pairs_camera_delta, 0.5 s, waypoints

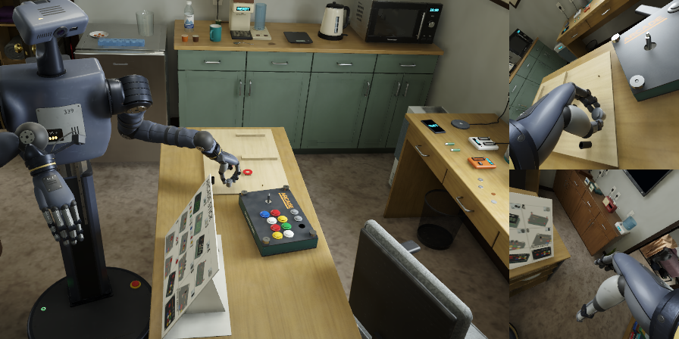R -452 132 1151, -7 83 55, 63 46 -62, 96, tips 15 -12 123, 21 106 124, 4 106 125, -13 107 122, -28 104 102. L -101 40 1862, -7 83 55, -85 24 -47, 22, tips 15 -28 124, 24 -66 126, 6 -65 125, -10 -40 61, -21 -39 56. Base. Camera 1130, 7 -83 -55

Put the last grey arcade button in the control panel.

R: position x=+0 y=+0 z=+0 thumb thumb_x=+0 thumb_y=+0 thumb_z=+0 | L: position x=+56 y=+9 z=-94 rotation rx=-0.7 ry=+8.1 rz=+5.5 grip=-15 thumb thumb_x=+1 thumb_y=-12 thumb_z=-3 index index_x=-1 index_y=+7 index_z=-2 middle middle_x=+0 middle_y=+5 middle_z=-2 ring ring_x=+0 ring_y=-1 ring_z=-4 little little_x=+0 little_y=-1 little_z=-3 | base forward=+0 left=+0 turn_left=+0.0
